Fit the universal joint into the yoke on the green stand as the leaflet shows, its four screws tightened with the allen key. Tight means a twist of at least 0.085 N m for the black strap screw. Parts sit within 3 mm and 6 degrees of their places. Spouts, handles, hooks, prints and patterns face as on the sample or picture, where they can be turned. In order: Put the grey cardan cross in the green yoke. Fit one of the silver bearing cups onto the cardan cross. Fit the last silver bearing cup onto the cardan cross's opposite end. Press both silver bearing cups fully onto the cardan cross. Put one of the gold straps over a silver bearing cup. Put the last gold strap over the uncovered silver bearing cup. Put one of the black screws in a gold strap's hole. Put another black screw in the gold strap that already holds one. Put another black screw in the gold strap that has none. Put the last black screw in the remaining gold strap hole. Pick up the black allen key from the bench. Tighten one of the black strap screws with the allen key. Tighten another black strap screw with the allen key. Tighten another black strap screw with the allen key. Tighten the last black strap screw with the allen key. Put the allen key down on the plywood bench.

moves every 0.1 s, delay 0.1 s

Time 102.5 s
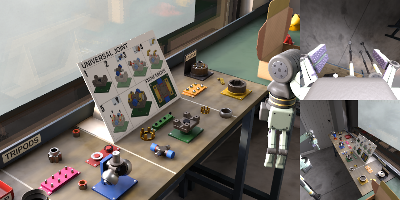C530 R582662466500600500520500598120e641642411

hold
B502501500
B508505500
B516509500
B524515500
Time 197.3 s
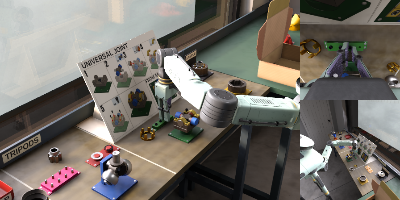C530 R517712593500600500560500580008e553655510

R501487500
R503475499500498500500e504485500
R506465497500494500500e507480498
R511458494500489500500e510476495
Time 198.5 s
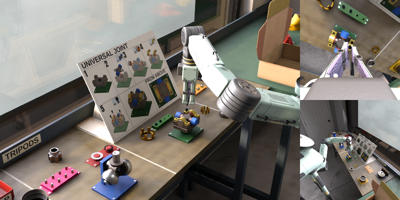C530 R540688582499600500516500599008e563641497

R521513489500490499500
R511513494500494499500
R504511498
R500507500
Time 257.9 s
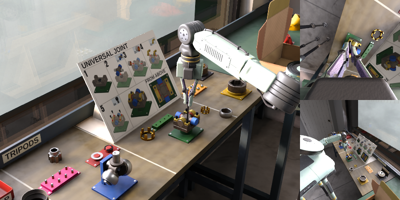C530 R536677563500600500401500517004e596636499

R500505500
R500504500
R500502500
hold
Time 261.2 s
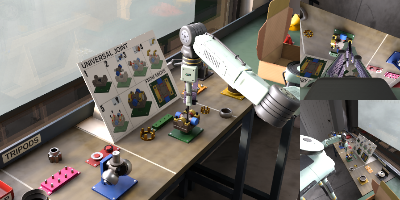C530 R537679564500600500459500409004e591646497

R499497500500515500500
R500495500500496500500
R500495501500477501500e507486501
R500498501500462500500e511480501
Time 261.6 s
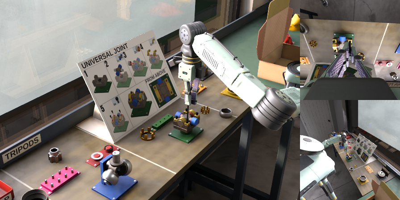C530 R537678564500600500446500416004e589648497

R501500501500452500500
R501500502501447500500
R500500502501444500500
R499500502500443500500
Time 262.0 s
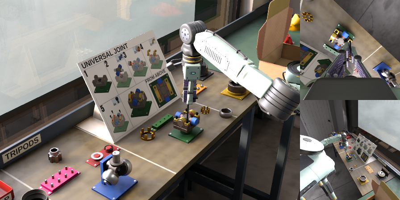C530 R537678564500600500512500401004e593641498

R499499502500444500500e505488504
R499500502500443500500e499499501
R499500501501444500500e498501500
R498500501500445500500e498500501
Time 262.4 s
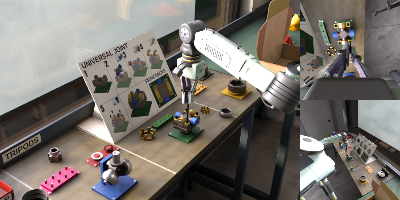C530 R536678565500600500579500439004e595636499

R498500500500445500500e498500501
R498500500500444500500e499498502
R498500500500443500500e498500501
R498500500500443500500e500499501
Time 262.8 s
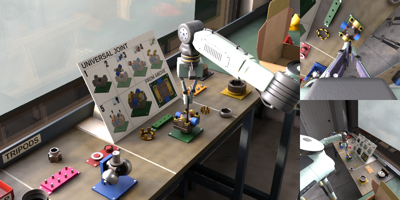C530 R535678565500600500599500513004e595636499

R498500500500444500500e500500500
R499500498500444500500e500501500
R499500498500444500500e501499500
R499500498500444500500e500501499
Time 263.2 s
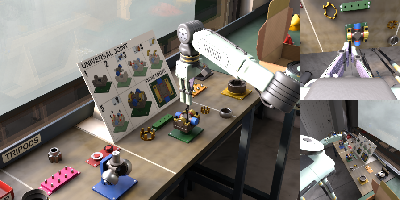C530 R535678565500600500560500580004e594636500

R499499498500444500500e501499500
R500500498500444500500e501501499
R500500498500444500500e499505498
R501500498500444500500e500503498
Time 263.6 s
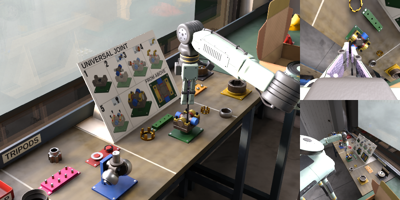C530 R535678564500600500486500599004e595636500

R501500499500443500500e501501498
R501500499500443500500e504497499
R502500499500443500500e503500498
R502500499500447500500e504498499
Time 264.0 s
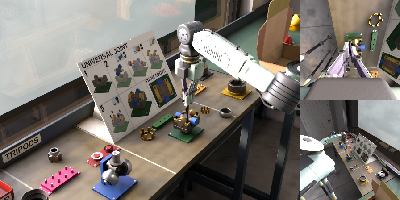C530 R535678563500600500419500558004e595636499

R501500499500458500500
R501500499500470500500e502498500
R501503500500484500500e498507497
R500506500e494513496
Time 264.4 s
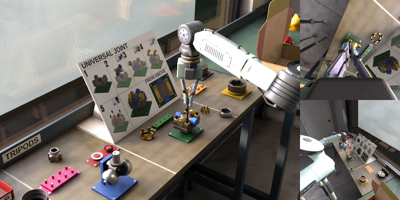C530 R536678563500600500400500509004e596635499

Re496509497
R500501500500500500500
hold
hold
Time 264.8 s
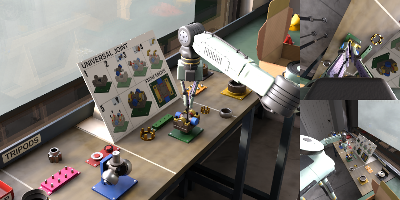C530 R536679563500600500400500506004e595639498

R499500500500518500500
R499500500500537500500
R498500501500549500500e487522498
R498501501500554500500e492512500
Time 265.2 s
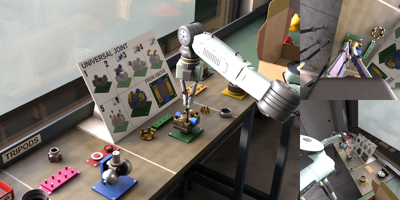C530 R535679563500600500408500538004e593642498

R498500502500556500500e495505501
R499500502500557500500e499498501
R499500502500557500500e497503500
R500500502500557500500e500500500
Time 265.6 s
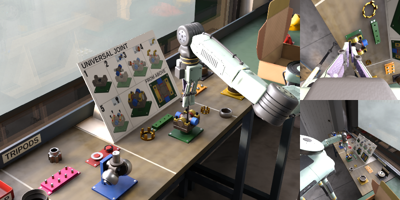C530 R535679564500600500462500592004e590645498

R500500502500557500500e499501500
R500500502500557500500e501498500
R501500502500556500500e502497500
R501500502500558500500e500500500
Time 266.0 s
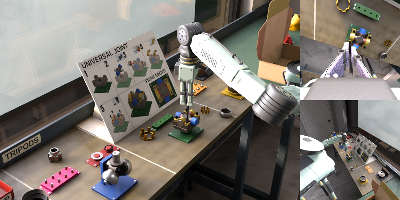C530 R535679565500600500540500592004e589645498

R501500501500557500500e499502500
R501500501500557500500e498503500
R502500501500556500500e502498500
R502500501500557500500e502499499
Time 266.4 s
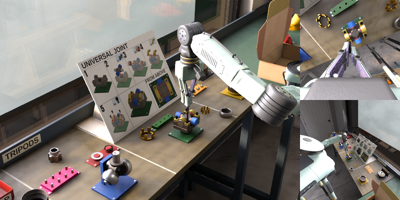C530 R535679565500600500594500535004e589646498

R502500500500557500500e502499499
R502500499500557500500e500504498
R502500499500557500500e501502498
R502500499500556500500e502499499
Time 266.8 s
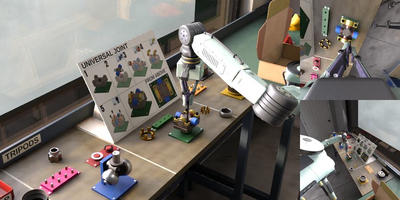C530 R536679565500600500591500458004e590645498

R501500499500558500500e502500499
R501500498500556500500e503498499
R500500498500556500500e501500499
R500500498500558500500e502499499
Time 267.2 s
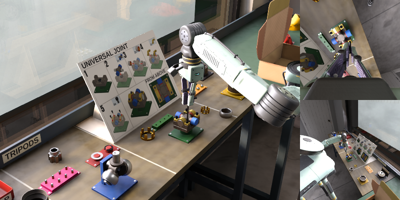C530 R537679565500600500533500406004e590646498

R500501498500558501500e499505499
R500501498500555501500e501502499
R499500499500546500500e498504500
R499499499499535500500
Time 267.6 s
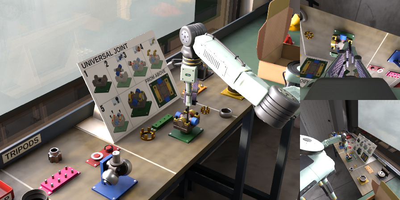C530 R537679564500600500456500410004e591646497

R499497500500516500500
R500495500500496500500
R500495500500476501500e507486501
R501498501500462501500e512479501
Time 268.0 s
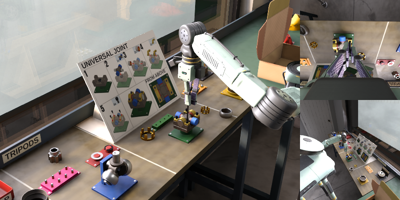C530 R536678564500600500443500418004e589648497

R501500502501451500500
R501500502501446500500
R500500502500444500500
R499499502500444500500e504490503
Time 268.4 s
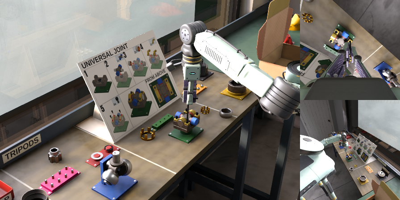C530 R537678564500600500509500400004e594640498

R499500502500445500500e502494502
R499500501501445500500e500499501
R499500501500443500500e499500501
R498500501500443500500e499498502
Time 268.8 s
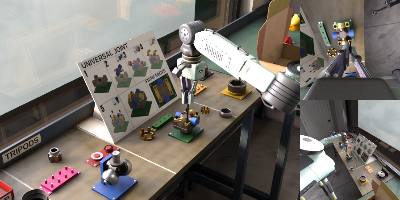C530 R536678565500600500577500436004e595636499

R498500501500444500500e498500501
R498500500500444500500e500498501
R498500500500444500500e499500501
R498500500500445500500e497503500
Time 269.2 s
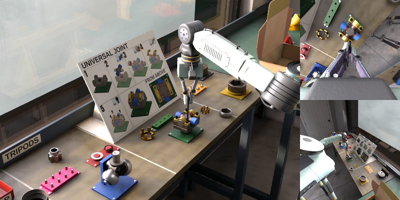C530 R536678565500600500599500511004e595636500

R498500500500444500500e498503499
R498500499500443500500e499501499
R499500498500444500500e500501499
R499500498500443500500e502499499
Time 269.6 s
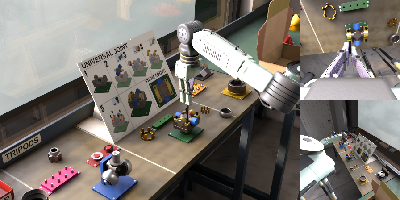C530 R535678565500600500563500578004e594637500

R500500498500443500500e501502499
R500499498500444500500e502500499
R500500498500444500500e501501499
R500500498500443500500e501501499
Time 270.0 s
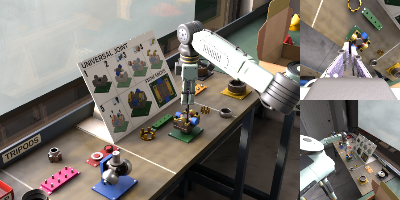C530 R535678564500600500488500599004e594637499

R501500498500444500500e503499499
R501500498500444500500e504497499
R502500499500445500500e503498499
R502500499500446500500e503498499
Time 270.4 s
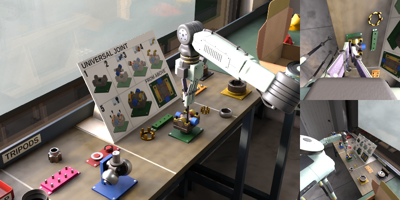C530 R535678563500600500422500562004e595636499

R501500499500456500500e500504498
R501500500500471500500e498505498
R500503500500484500500
R500505500
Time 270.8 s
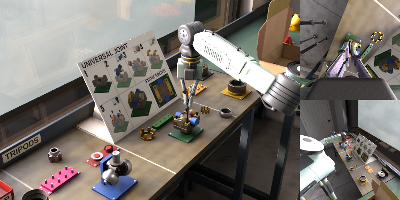C530 R536678563500600500401500512004e595637499

R500505500
hold
hold
R500500500500515500500
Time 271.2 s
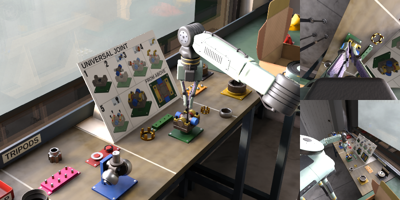C530 R536679563500600500400500510004e595638498

R499500500500530500500
R498500501500540500500
R498500501500544500500e488519499
R499500501500547500500e493512499
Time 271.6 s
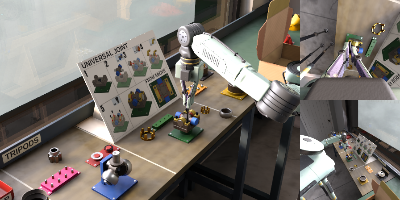C530 R535679563500600500413500549004e592643498

R499500501500547500500e497504500
R499500501500548500500e499500500
R499500501500547500500e501497501
R500500501500537500500
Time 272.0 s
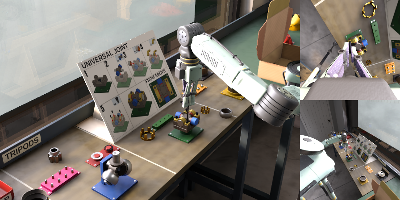C530 R535679564500600500461500592004e590646498

R500500501500526500500
R500500501499517500500
R500500500499512500500e498500501
R500500500499508500500
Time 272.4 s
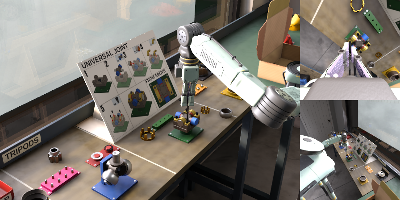C530 R535679564500600500492500600004e589647498

hold
hold
R500499500499496500500
R500498500499490500500
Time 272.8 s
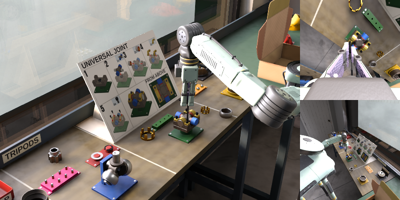C530 R535679564500600500495500600004e589647498

R500493500499491500500
R501489501500495500500
R506492507500491500500
R512497515500484500500
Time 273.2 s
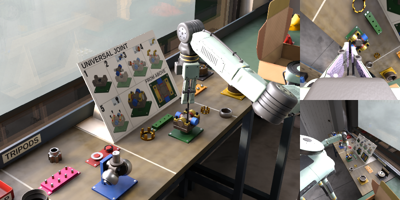C530 R535676564500600500484500599004e589644499

R518500523500480500500
R521500526501480500500e505482506
R519500524501480500500
R514500518501478500500
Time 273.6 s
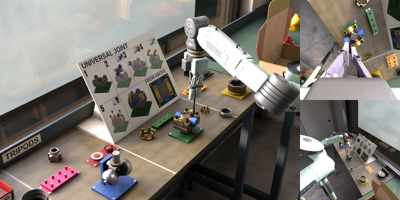C530 R542676574500600499458500591004e591638501

R509500510501469500500e500497502
R504500503501460500500e498504499
R501500499501455500500e500503499
R501500498500454499500e502498500
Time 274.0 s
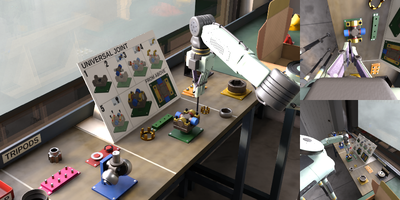C530 R545676577500600500421499562004e591636502

R502499499500454500500e504496500
R501499499500456500500
R501500500500464500500e505494500
R501500500500476500500e498503499
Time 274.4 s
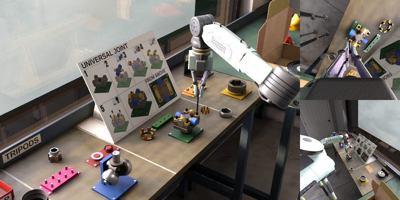C530 R546676577500600500400500504004e593634502

R501501500500487500500
R500502500
hold
R500502500
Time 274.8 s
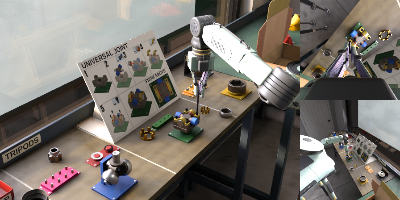C530 R546677577500600500401500487004e593634502

R500501500
hold
hold
R500503500
R500505500
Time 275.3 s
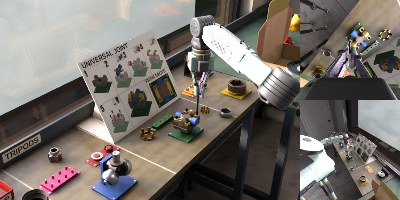C530 R546677577500600500401500488004e593634502

hold
R500502500
hold
hold
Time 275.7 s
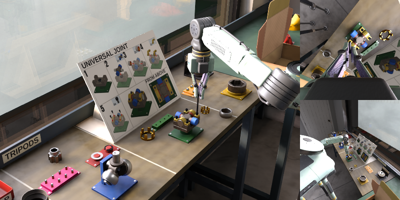C530 R546678577500600500401500488004e593635502

R499500500500518500500
R498500500500536500500
R498500500500549500500
R498500501500553500500e484524499
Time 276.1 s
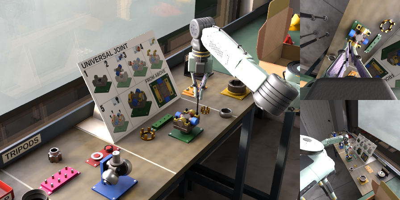C530 R546678577500600500402500520004e590639501

R498500501500556500500e492511501
R498500501500556500500e500498501
R499500501500556500500e499500501
R499500502500555501500e498501501
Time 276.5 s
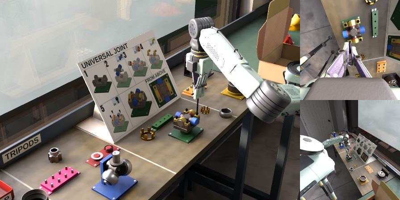C530 R545678577500600500444500583004e586645501

R500500502500557500500e498500501
R500500502500557500500e497502501
R500500502500556500500e499500501
R501500502499557500500e501497501
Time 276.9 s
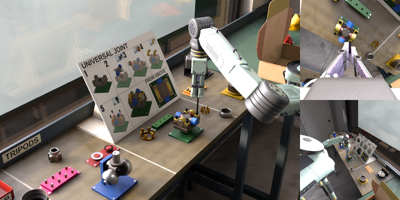C530 R545678578500600500520500598004e585645502

R501500502499557500500e499499501
R501500501500556500500e500499500
R501500501500556500500e499501500
R502500500500557500500e500502499
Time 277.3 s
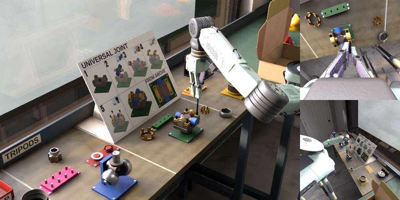C530 R545678579500600500584500554004e584645502

R502500500499557501500e502498500
R502500500499556500500e501499499
R502500499499557500500e500501499
R502500499500557500500e500501499
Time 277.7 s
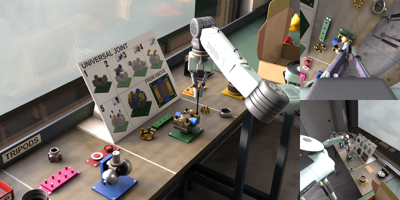C530 R546678579500600500597500477004e585645502

R502500498500556500500e502500499
R501500498499557500500e503497499
R501500498499557500500e504495499
R500500498499556500500e501500499
